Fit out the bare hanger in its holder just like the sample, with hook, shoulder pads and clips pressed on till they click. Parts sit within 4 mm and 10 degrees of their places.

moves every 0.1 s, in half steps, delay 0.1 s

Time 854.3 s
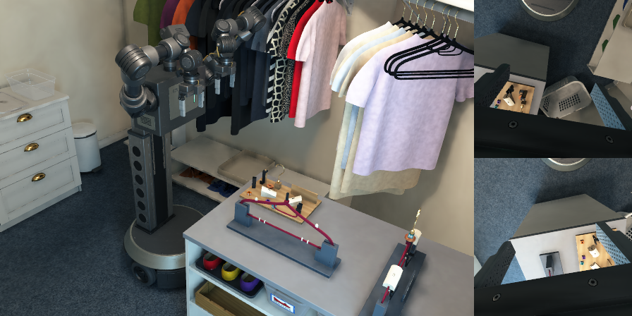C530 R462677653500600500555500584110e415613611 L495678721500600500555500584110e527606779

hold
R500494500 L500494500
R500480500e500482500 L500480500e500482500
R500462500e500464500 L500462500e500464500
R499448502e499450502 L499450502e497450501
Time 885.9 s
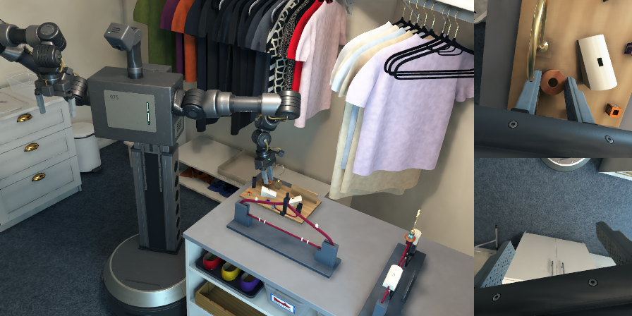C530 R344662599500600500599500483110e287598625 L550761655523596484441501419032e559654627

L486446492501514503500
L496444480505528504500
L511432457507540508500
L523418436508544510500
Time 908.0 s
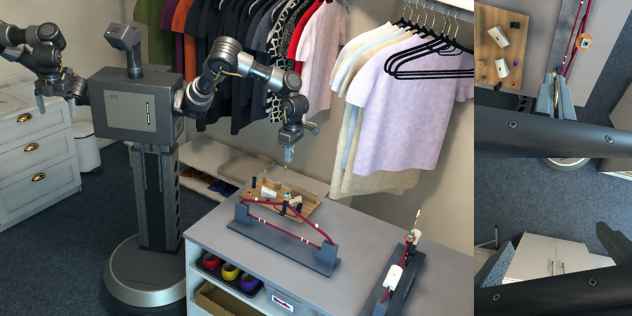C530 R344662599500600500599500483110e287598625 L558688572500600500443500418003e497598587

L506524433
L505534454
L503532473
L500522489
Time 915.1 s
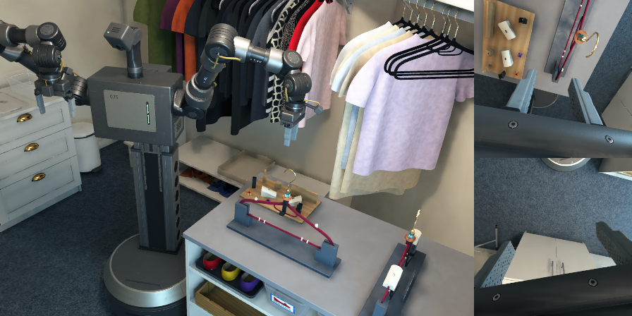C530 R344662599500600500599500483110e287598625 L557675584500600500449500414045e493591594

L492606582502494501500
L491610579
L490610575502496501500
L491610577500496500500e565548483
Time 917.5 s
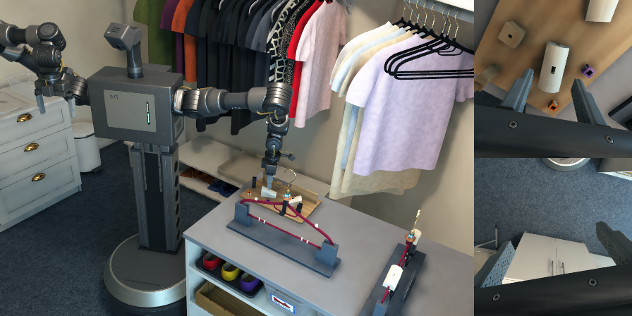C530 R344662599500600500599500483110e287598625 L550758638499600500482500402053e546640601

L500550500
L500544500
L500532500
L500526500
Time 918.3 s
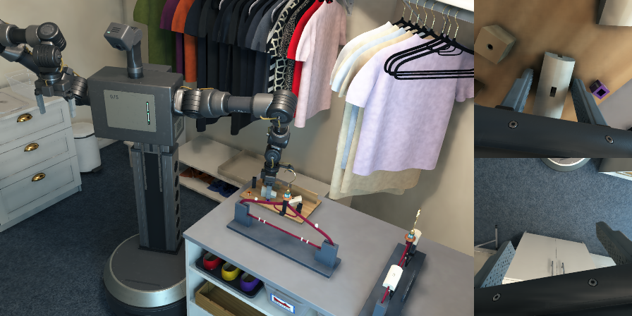C530 R344662599500600500599500483110e287598625 L551770638499600500482500402053e551648606

L500500500501500498460
L500500500500500500460
L500500500500500500460
L500500500500500500464
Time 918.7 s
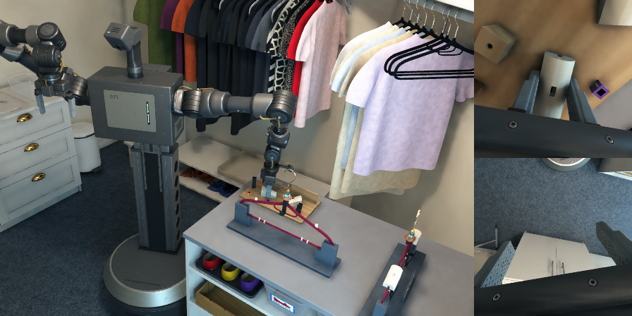C530 R344662599500600500599500483110e287598625 L550770638500600500482500402035e551647606

hold
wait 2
R500496500 L500496500e503492508
R500486500e500484500 L500484500e503482508
R500470500e500468500 L500468500e501468503
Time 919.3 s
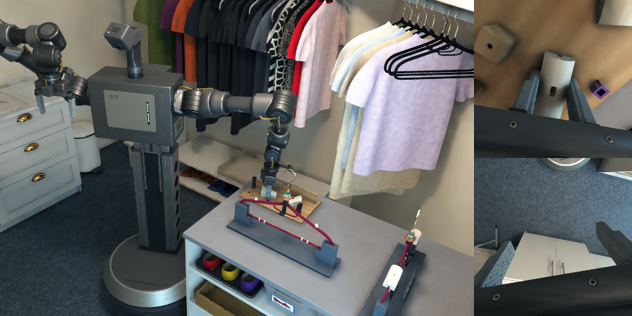C530 R344662599500600500599500483110e287597625 L551770638500600500482500402035e551646606

R499454502e501456503 L500452500e499456497
R499442502e503450503 L500442500e495448496
R500446500e503452503 L498446499e497450497
R500454500e500456500 L499454502e500456500
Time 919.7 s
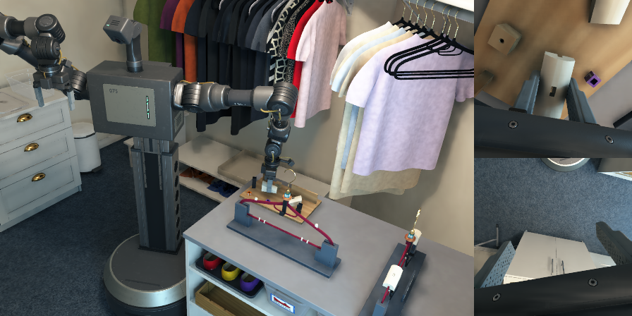C530 R344652599500600500599500483110e287587626 L551760638500600500482500402035e550636605

R500458500e498458499 L500458500e502458501
R500456500e498456499 L500456500e502456501
R498454499e500454500 L500454500e500456500
R497456501e500456500 L499456502e502458501
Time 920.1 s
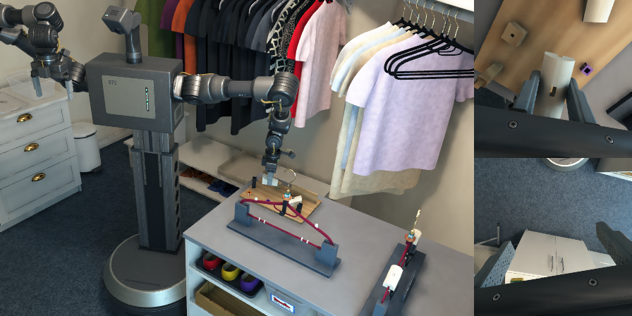C530 R344643599500600500599500483110e287579625 L551751638500600500482500402035e550627605

R499464502e497460497 L500464500e504462506
R500480500e496474494 L500480500e506476507
R500494500
hold
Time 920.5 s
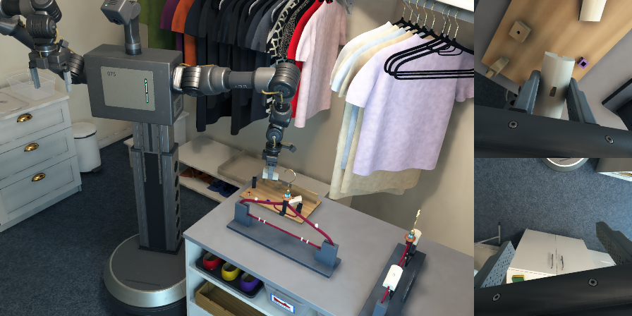C530 R344637599500600500599500483110e286573625 L551745638500600500482500402035e551622606

hold
L498498499
hold
L498498499500502500500
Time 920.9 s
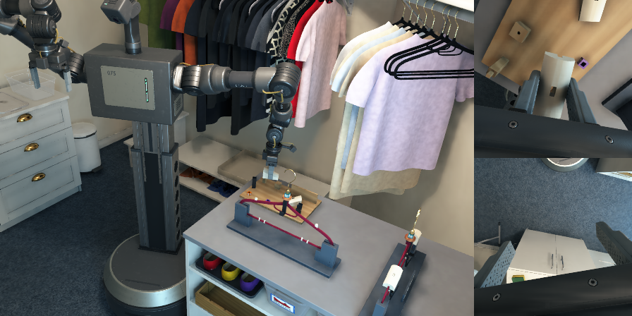C530 R344637599500600500599500483110e286573625 L550745638500600500482500402035e551622606

L499492493500508500500
L498486486500518500500
L496480480500532500500
L493474477500544500500
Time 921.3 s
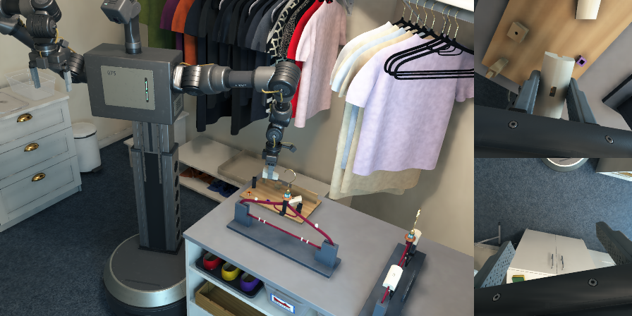C530 R344637599500600500599500483110e286573625 L550744636500600500474500403035e549620604

L490466474499554502500
L489462471499560502500
R500500500 L486460472500564500500
L486460472500564500500
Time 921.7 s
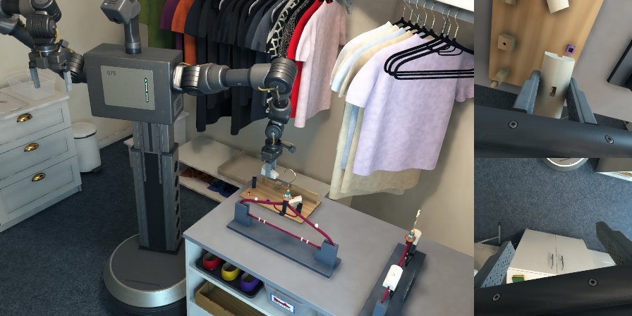C530 R344637599500600500599500483110e286573625 L548737631500600500440500420035e544614597

L486458472500564500500
L486456472499564502500
L484456473499564502500e464458477
L485458471500564500500e462458478
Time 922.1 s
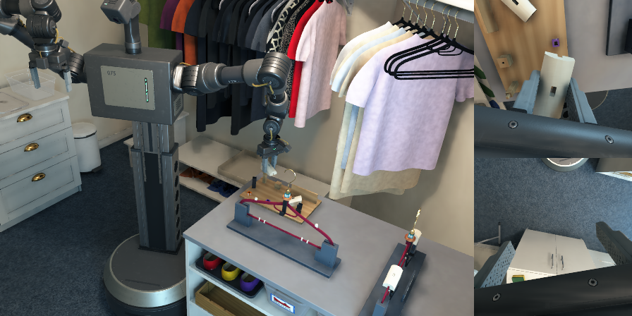C530 R344637599500600500599500483110e287573625 L545729625500600500411500454035e536606591

L484460468500562500500
L484462467498564499500
L483462464498564499500
L483462464500564500500
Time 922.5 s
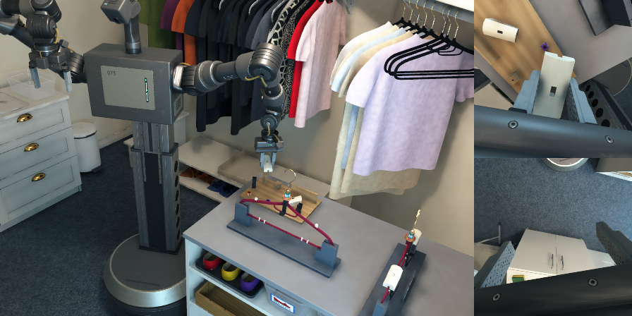C530 R344637599500600500599500483110e287573625 L542721619500600500400500497035e528599587

L483462464500564500500
L482464461500564500500e452462485
L483468459500562500500e451464487
L484470458500564500500e450468484
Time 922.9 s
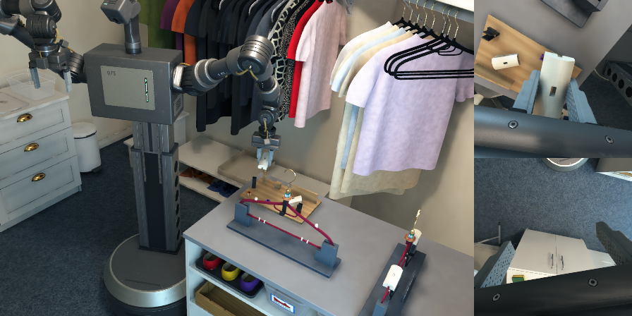C530 R344637599500600500599500483110e287573625 L539713612501600500408501540035e518591583

L487474457500564500500e453474483
L489480456501562498500e456480485
L495486454501564498500
L495492452500564500500
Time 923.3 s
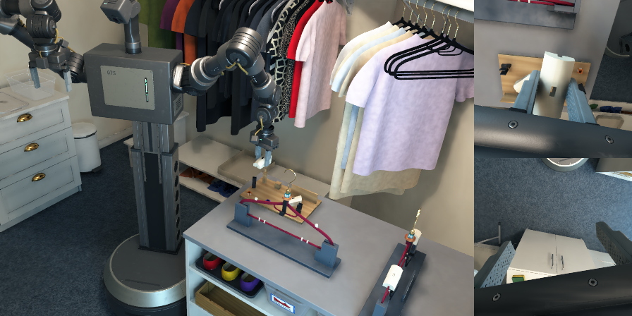C530 R344637599500600500599500483110e286573625 L536709603501600500434501575035e509587580

L498498451500564500500
L501504450500562500500
L504508447500562500500
L505514445500564500500
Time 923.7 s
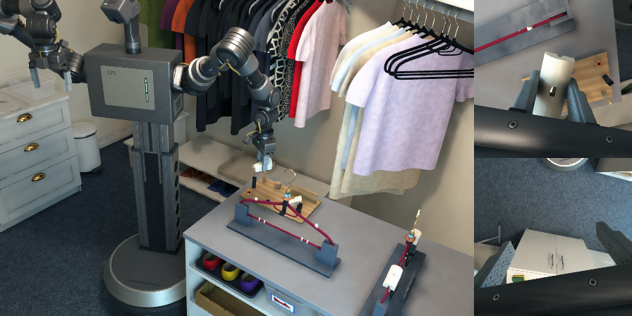C530 R344637599500600500599500483110e286573625 L536709593501600500473501596035e503588575

L506520448500564500500e491522481
L509524447500564500500e496526480
L510530448499564502500e499532478
L508536453499562502500e498540475
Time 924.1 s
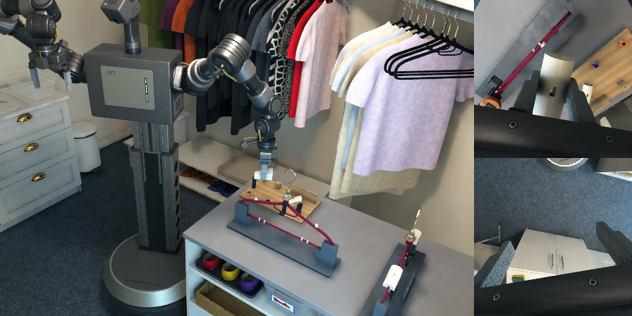C530 R344637599500600500599500483110e286573625 L537713582501600500517500599035e501594571

L507542461500556500500e502544477
L504544471500546500500e504544477
L501542483500534500500e506540481
L501534494500524500500e506532487
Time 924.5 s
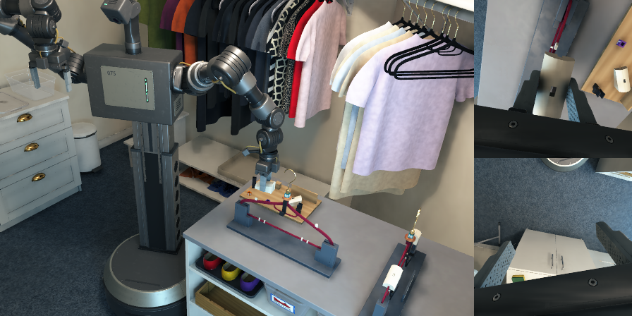C530 R344637599500600500599500483110e286573625 L539721575500600500551500586035e502602566

L501518498
hold
hold
hold
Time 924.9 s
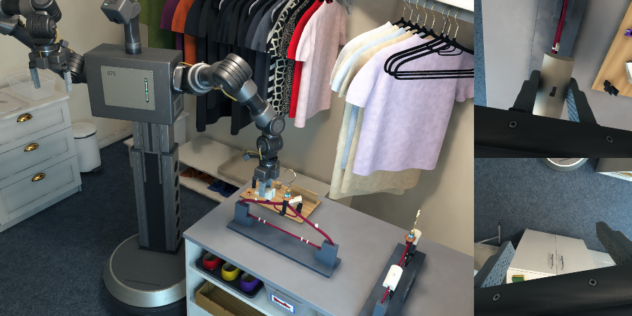C530 R344637599500600500599500483110e287573625 L539725574500600500558500582035e502605566

hold
L497502501
L494504504
L490506507
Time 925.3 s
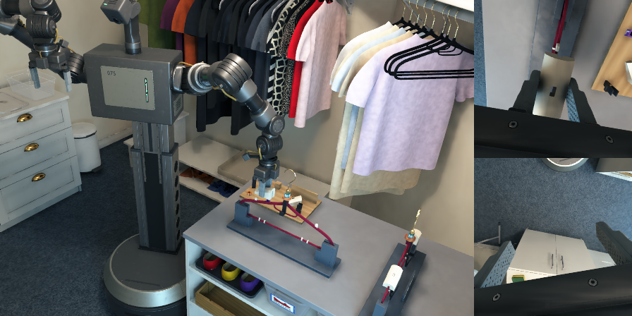C530 R344637599500600500599500483110e287573625 L538725574500600500557500582035e502605566

L490506507
L490506507
L491506505
L491506505
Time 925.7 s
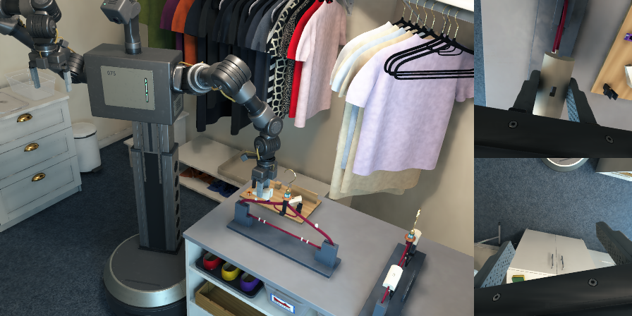C530 R344637599500600500599500483110e287573625 L536726576500600500557500582035e502606565

L490506507
L490506507
L490506507
L490506507500498500500
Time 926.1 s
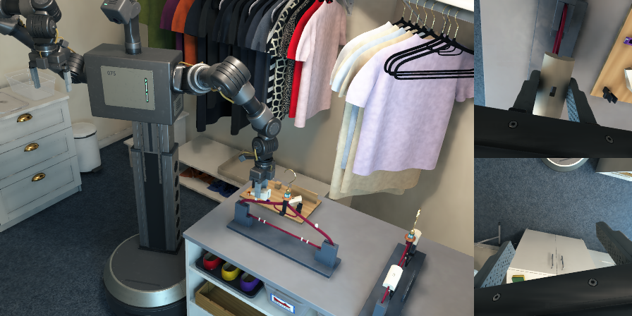C530 R344637599500600500599500483110e287573625 L534728577500600500557500582035e501607564

L490506507
L490506507
L491506505e491512491
L493506506e488516488
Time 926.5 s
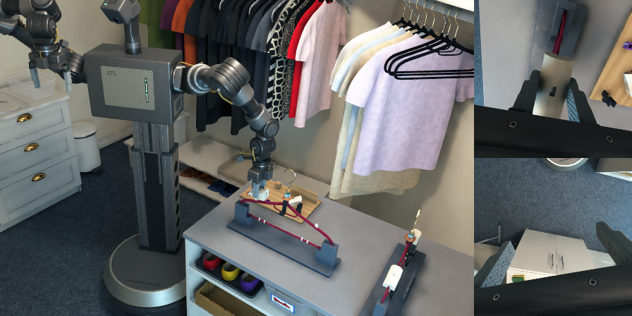C530 R344637599500600500599500483110e287573625 L533729578500600500557500582035e500608563

L493508506e490516489
L494510504e493516490
L495510502e494514493
L497510501
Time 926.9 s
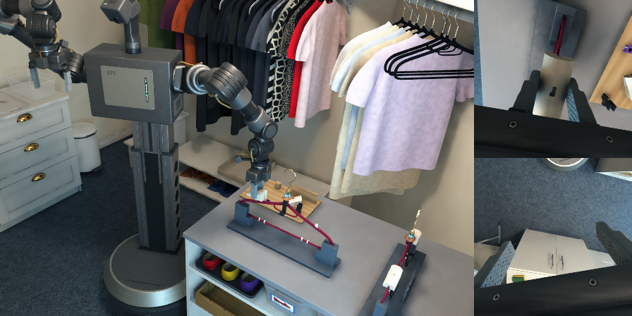C530 R344637599500600500599500483110e286573625 L531731579500600500557500582035e499611561

L499512502
L500512500
L500512500
L500512500
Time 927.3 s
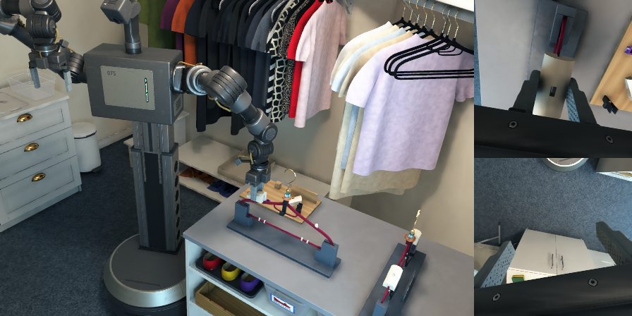C530 R344637599500600500599500483110e287573625 L531733579500600500557500582035e499614561

L499512502e493522490
L499512502
L500512500
L500512500e496518494
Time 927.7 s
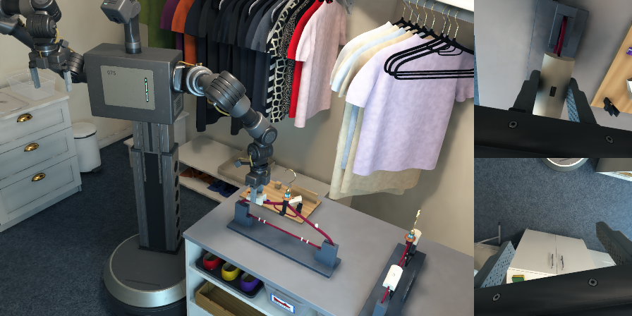C530 R344637599500600500599500483110e286573625 L531736579500600500557500582035e498617559

L500512500e493522492
L500512500e493522492
L500512500e494520493
L500512500e493518492
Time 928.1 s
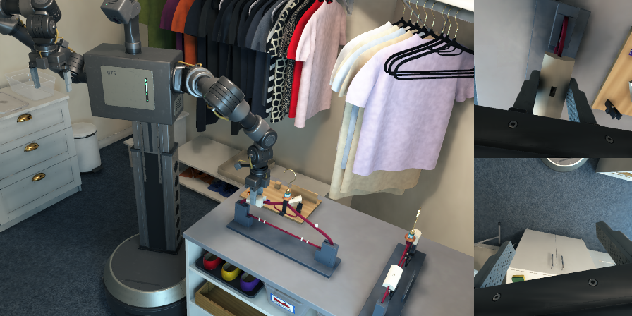C530 R344637599500600500599500483110e286573625 L531738579500600500557500582035e497622558

L500512500e497520497
L500512500e497518497
L500512500e497520497
L500516500e494524493
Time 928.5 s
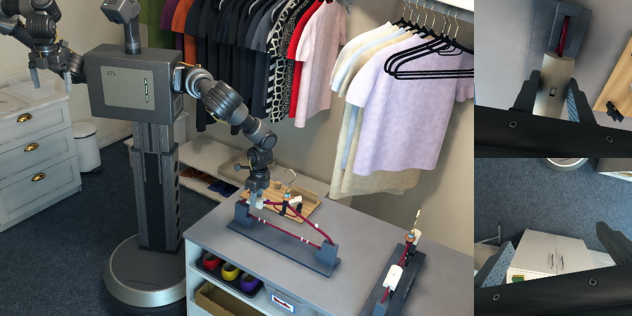C530 R344637599500600500599500483110e287573625 L531740579500600499557500582035e496625557

L500520500e493528492
L500526500e493528492
L500530500e494530493
L500534500e496534494
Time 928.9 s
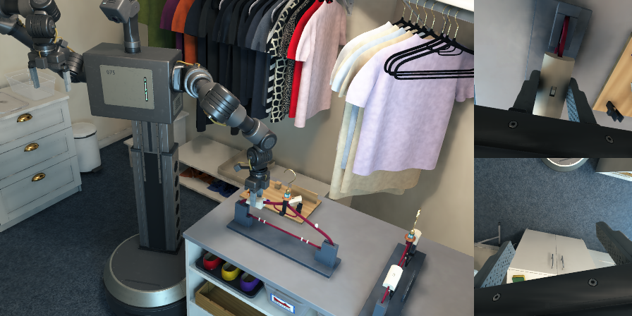C530 R343637599501600500599499483110e286573624 L531740579501600500557500582035e495627556

L503504499e500498500
hold
hold
hold
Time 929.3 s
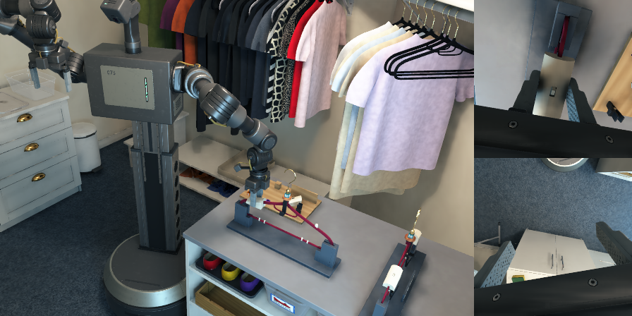C530 R344637599500600500599500483110e286573624 L531740579500600499557500582035e494626556

hold
hold
L499498502
L499492502
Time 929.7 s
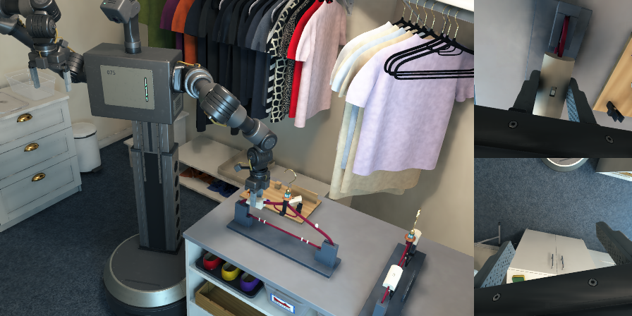C530 R344637599500600500599500483110e286573625 L531740579500600500557500582035e495627556

hold
L500494500
hold
hold
